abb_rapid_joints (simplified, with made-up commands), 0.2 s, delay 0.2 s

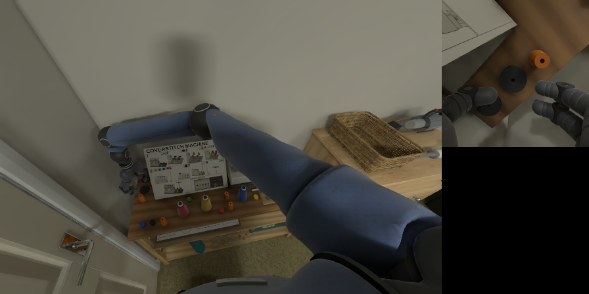R joints 77 -13 -104 61 -75 -6 34, 728 315 62, 0 0 -100, -64 77 -1, 50, tips 0 -37 160, 15 36 161, -15 35 161. Torso joints 823. Base. Camera 138 -18 881, 68 -15 -71, -22 -98 0
MoveAbsJ [77.1,-12.9,-103.5,60.6,-74.8,-6.5,34.3], v10, fine, tool0;
g_MoveTo 49.7;
Set_thumb [0.0,-36.6,160.3];
Set_index [15.2,35.8,161.3];
Set_middle [-15.2,35.5,161.3];
Set_torso [823.1];
Set_base [0.0,0.0,0.0];

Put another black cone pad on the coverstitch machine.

MoveAbsJ [76.6,-12.3,-103.0,60.9,-74.1,-6.5,34.8], v20, fine, tool0;
g_MoveTo 50.0;
Set_thumb [0.0,-36.6,160.4];
Set_index [15.2,36.4,161.2];
Set_middle [-15.2,35.6,161.4];
Set_base [0.1,0.0,0.0];
